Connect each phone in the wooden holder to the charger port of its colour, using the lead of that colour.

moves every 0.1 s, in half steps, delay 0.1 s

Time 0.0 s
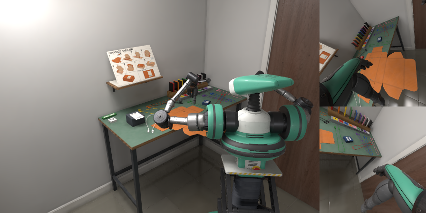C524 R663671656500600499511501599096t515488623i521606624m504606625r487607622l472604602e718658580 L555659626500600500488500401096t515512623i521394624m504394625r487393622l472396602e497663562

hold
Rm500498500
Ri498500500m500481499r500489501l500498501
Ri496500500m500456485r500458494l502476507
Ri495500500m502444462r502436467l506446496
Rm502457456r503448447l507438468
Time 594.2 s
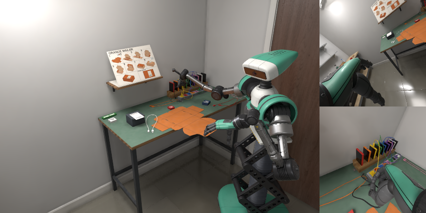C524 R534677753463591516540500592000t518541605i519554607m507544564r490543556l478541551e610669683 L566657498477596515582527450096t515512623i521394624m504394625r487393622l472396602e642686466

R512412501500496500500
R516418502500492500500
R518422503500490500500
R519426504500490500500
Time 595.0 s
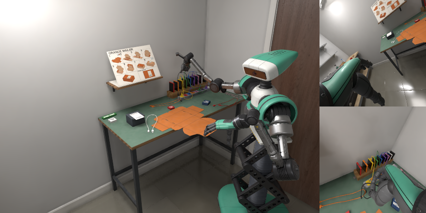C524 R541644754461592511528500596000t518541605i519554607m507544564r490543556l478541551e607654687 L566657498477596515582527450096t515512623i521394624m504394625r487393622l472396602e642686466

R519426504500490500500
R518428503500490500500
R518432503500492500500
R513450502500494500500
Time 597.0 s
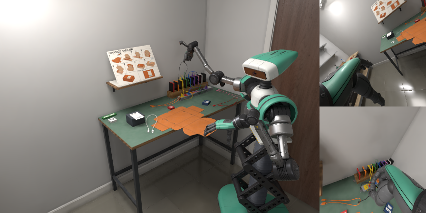C524 R546624755461592508520500598000t518541605i519554607m507544564r490543556l478541551e607640688 L566657498477596515582527450096t515512623i521394624m504394625r487393622l472396602e642686466

hold
hold
hold
hold
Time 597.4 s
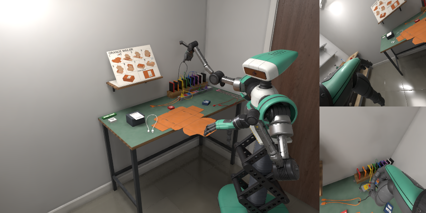C524 R546624755461592508520500598000t518541605i519554607m507544564r490543556l478541551e607640688 L566657498477596515582527450096t515512623i521394624m504394625r487393622l472396602e642686466

hold
hold
hold
hold
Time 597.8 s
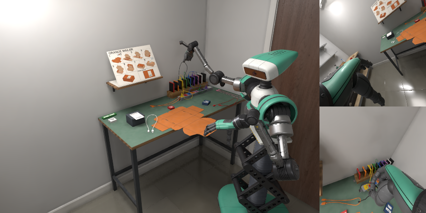C524 R546624755461592508520500598000t518541605i519554607m507544564r490543556l478541551e607640688 L566657498477596515582527450096t515512623i521394624m504394625r487393622l472396602e642686466

hold
hold
hold
hold
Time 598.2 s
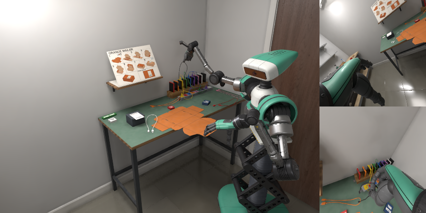C524 R546624755461592508520500598000t518541605i519554607m507544564r490543556l478541551e607640688 L566657498477596515582527450096t515512623i521394624m504394625r487393622l472396602e642686466

hold
hold
hold
hold
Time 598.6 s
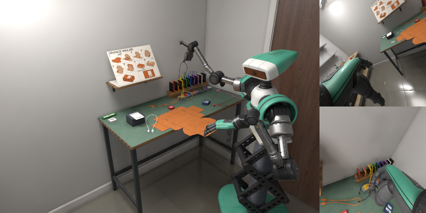C524 R546624755461592508520500598000t518541605i519554607m507544564r490543556l478541551e607640688 L566657498477596515582527450096t515512623i521394624m504394625r487393622l472396602e642686466

hold
hold
hold
hold
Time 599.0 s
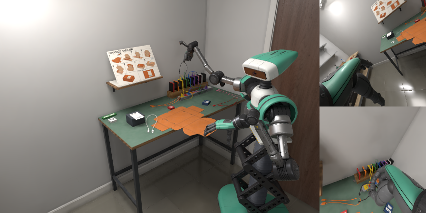C524 R546624755461592508520500598000t518541605i519554607m507544564r490543556l478541551e607640688 L566657498477596515582527450096t515512623i521394624m504394625r487393622l472396602e642686466

hold
hold
hold
hold
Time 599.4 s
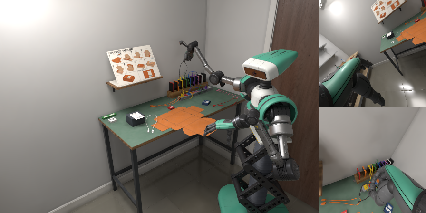C524 R546624755461592508520500598000t518541605i519554607m507544564r490543556l478541551e607640688 L566657498477596515582527450096t515512623i521394624m504394625r487393622l472396602e642686466

hold
hold
hold
R491506496
R479516492
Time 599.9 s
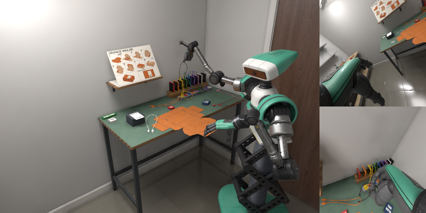C524 R545625755461592508520500598000t518541605i519554607m507544564r490543556l478541551e606640687 L566657498477596515582527450096t515512623i521394624m504394625r487393622l472396602e642686466

R470524487
R465528486
R465526486
R470522487
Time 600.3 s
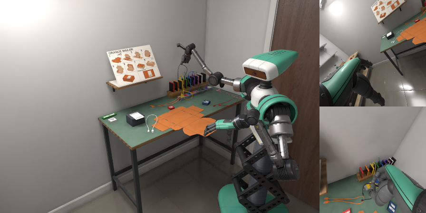C524 R538630752461592508520500598000t518541605i519554607m507544564r490543556l478541551e604642685 L566657498477596515582527450096t515512623i521394624m504394625r487393622l472396602e642686466

R480516490
R488512493
hold
hold
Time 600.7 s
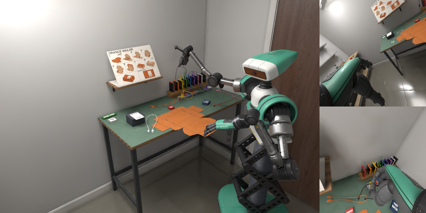C524 R535633750461592508520500598000t518541605i519554607m507544564r490543556l478541551e603643684 L566657498477596515582527450096t515512623i521394624m504394625r487393622l472396602e642686466

R500498500
hold
hold
R500500500
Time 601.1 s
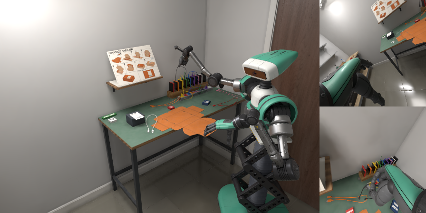C524 R535633750461592508520500598000t518541605i519554607m507544564r490543556l478541551e603643684 L566657498477596515582527450096t515512623i521394624m504394625r487393622l472396602e642686466

hold
hold
hold
hold
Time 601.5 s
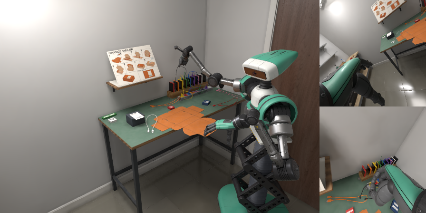C524 R535633750461592508520500598000t518541605i519554607m507544564r490543556l478541551e603643684 L566657498477596515582527450096t515512623i521394624m504394625r487393622l472396602e642686466

hold
hold
hold
hold
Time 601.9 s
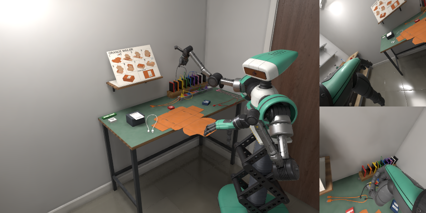C524 R535633750461592508520500598000t518541605i519554607m507544564r490543556l478541551e603643684 L566657498477596515582527450096t515512623i521394624m504394625r487393622l472396602e642686466

hold
hold
hold
hold
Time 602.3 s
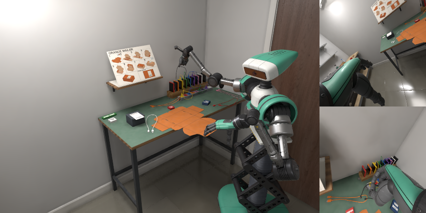C524 R535633750461592508520500598000t518541605i519554607m507544564r490543556l478541551e603643684 L566657498477596515582527450096t515512623i521394624m504394625r487393622l472396602e642686466

R499498502
R486498502
R473500502
R459500504
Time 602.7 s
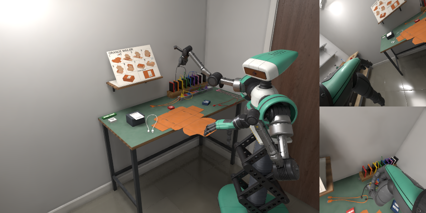C524 R532633751461592508520500598000t518541605i519554607m507544564r490543556l478541551e602640683 L566657498477596515582527450096t515512623i521394624m504394625r487393622l472396602e642686466

R452498507
R455498506t500503498i500496498
R462498504t500504498i500495498
R470498503t501505497i501494497m500501499l500501500
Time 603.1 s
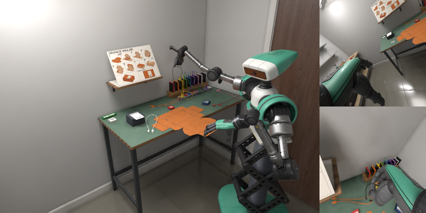C524 R523633752461592508520500598000t518541605i519554607m507544564r490543556l478541551e600625678 L566657498477596515582527450096t515512623i521394624m504394625r487393622l472396602e642686466

R486498499502498501500t501507497
Rt501508496i501493496
Rt501507496
Rt501504498i501496498l500500499
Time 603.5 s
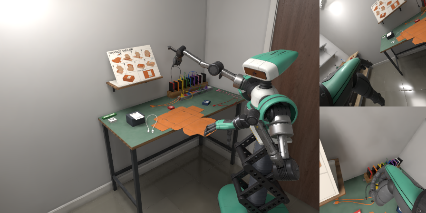C524 R521633752461592508519500598000t518541606i519554608m507545563r490543556l478542551e601618676 L566657498477596515582527450096t515512623i521394624m504394625r487393622l472396602e642686466

hold
R500498500l501500500
Rm500500501
Rt500504498
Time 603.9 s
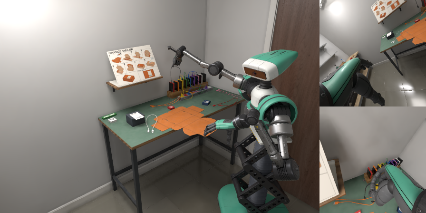C524 R521633752461592508519500598000t518541606i519554608m507545563r490543556l478542551e601618676 L566657498477596515582527450096t515512623i521394624m504394625r487393622l472396602e642686466

hold
hold
hold
hold
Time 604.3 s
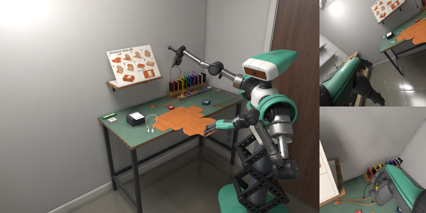C524 R521633752461592508519500598000t518541606i519554608m507545564r490543556l479542551e601618676 L566657498477596515582527450096t515512623i521394624m504394625r487393622l472396602e642686466

hold
hold
hold
hold
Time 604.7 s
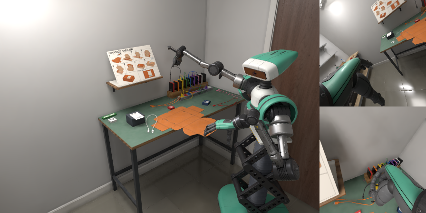C524 R521633752461592508519500598000t518541606i519554608m507545564r490543556l479542551e601618676 L566657498477596515582527450096t515512623i521394624m504394625r487393622l472396602e642686466

hold
hold
hold
hold
hold
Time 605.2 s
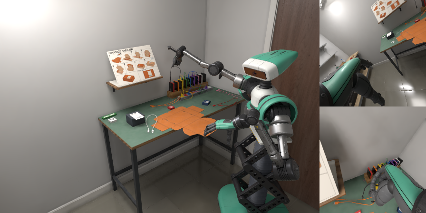C524 R521633752461592508519500598000t518541606i519554608m507545564r490543556l479542551e601618676 L566657498477596515582527450096t515512623i521394624m504394625r487393622l472396602e642686466

hold
hold
R512502504
R525504506
R532510507
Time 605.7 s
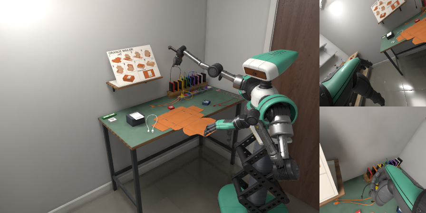C524 R523634753461592508519500598000t518541606i519554608m507545564r490543556l479542551e600627679 L566657498477596515582527450096t515512623i521394624m504394625r487393622l472396602e642686466

R532508507t501506497i501494497
R553512510t501505497i501495497m500500499
R579516515t500504498i500496498e539584544
R594524521t500505497i500495497
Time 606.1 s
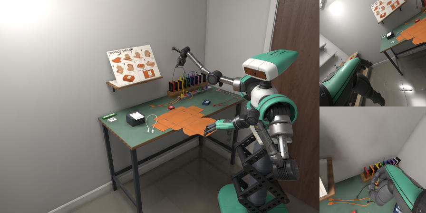C524 R534636755460591508519499598000t518541606i519554608m507545563r490543556l479542551e604643685 L566657498477596515582527450096t515512623i521394624m504394625r487393622l472396602e642686466

R595528524t501506497i501494497
R588532526t501507496i501493496
R580538530t501508496
R573542533t501509495i502492495
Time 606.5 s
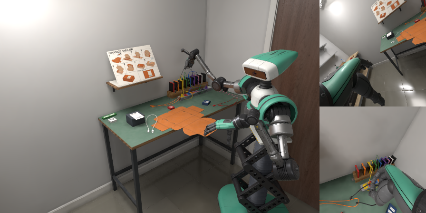C524 R553643760460591508519500598000t518541606i519554608m507545563r490543556l479542551e616658693 L566657498477596515582527450096t515512623i521394624m504394625r487393622l472396602e642686466

R569544535i502491495
R568546536t501509495
R569546535i500491494
R568544533t500510494
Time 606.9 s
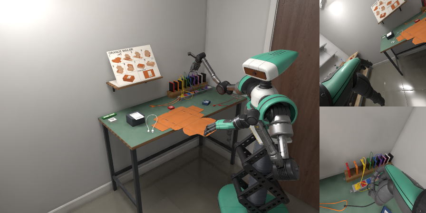C524 R568653768460591508519500598000t519541606i522553608m507545563r490543556l479542551e626667695 L566657498477596515582527450096t515512623i521394624m504394625r487393622l472396602e642686466

R563542532500502500500
R549534524i498492495
R534524515
R517510508t499509495i497493496
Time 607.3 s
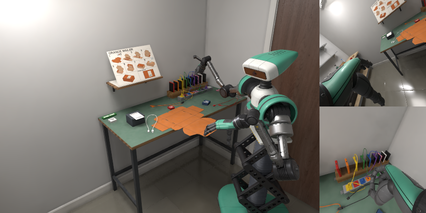C524 R578660773460591508519500598000t520541606i523552608m507545563r490543556l479542551e632673695 L566657498477596515582527450096t515512623i521394624m504394625r487393622l472396602e642686466

Rt499506497i497495497r500500499
R500500500t500504498i498496498
Rt501505497
Ri501495497m500500501r500500501
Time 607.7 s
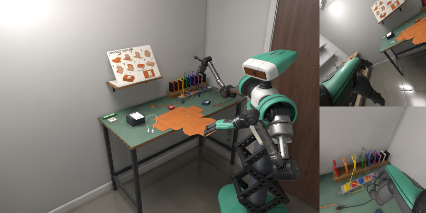C524 R579660773460591508520500598000t517541607i519553609m507545563r490543556l479542551e632673695 L566657498477596515582527450096t515512623i521394624m504394625r487393622l472396602e642686466

hold
hold
hold
hold
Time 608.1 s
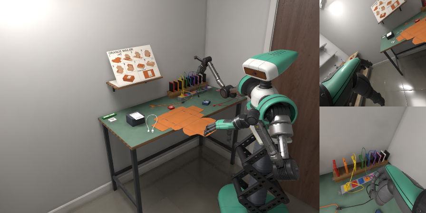C524 R579661773460591508520500598000t517541607i519553609m507545564r490543557l479542551e632673695 L566657498477596515582527450096t515512623i521394624m504394625r487393622l472396602e642686466

hold
hold
hold
hold
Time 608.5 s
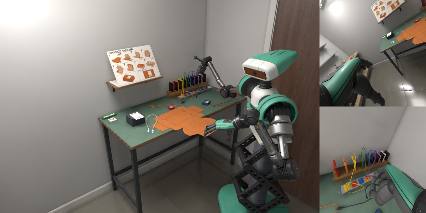C524 R579660773460591508520500598000t517541607i519553609m507545564r490543557l479542551e632673695 L566657498477596515582527450096t515512623i521394624m504394625r487393622l472396602e642686466

hold
hold
hold
hold
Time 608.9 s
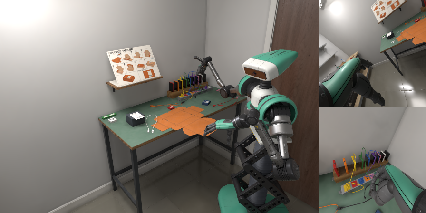C524 R579660773460591508520500598000t517541607i519553609m507545564r490543557l479542551e632673695 L566657498477596515582527450096t515512623i521394624m504394625r487393622l472396602e642686466

hold
hold
hold
hold
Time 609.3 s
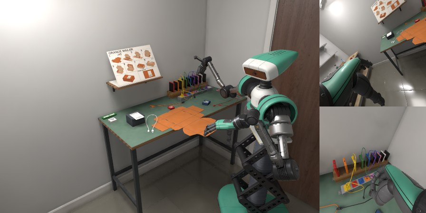C524 R579660773460591508520500598000t517541607i519553609m507545564r490543557l479542551e632673695 L566657498477596515582527450096t515512623i521394624m504394625r487393622l472396602e642686466

hold
hold
hold
hold
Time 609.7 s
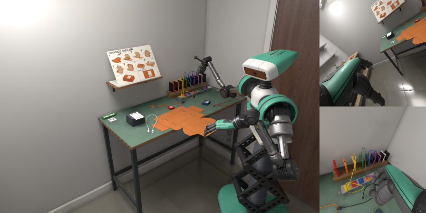C524 R579660773460591508520500598000t517541607i519553609m507545564r490543557l479542551e632673695 L566657498477596515582527450096t515512623i521394624m504394625r487393622l472396602e642686466

hold
hold
hold
hold
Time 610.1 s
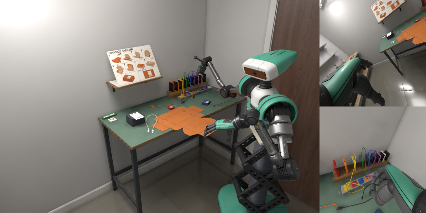C524 R579660773460591508520500598000t517541607i519553609m507545564r490543557l479542551e632673695 L566657498477596515582527450096t515512623i521394624m504394625r487393622l472396602e642686466

hold
hold
hold
R518500513
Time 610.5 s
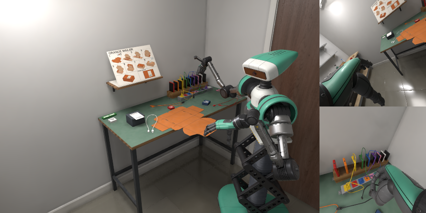C524 R579660773460591508520500598000t517541607i519553609m507545564r490543557l479542551e632673695 L566657498477596515582527450096t515512623i521394624m504394625r487393622l472396602e642686466

R536502525
R552504537
R560504543
R565504544
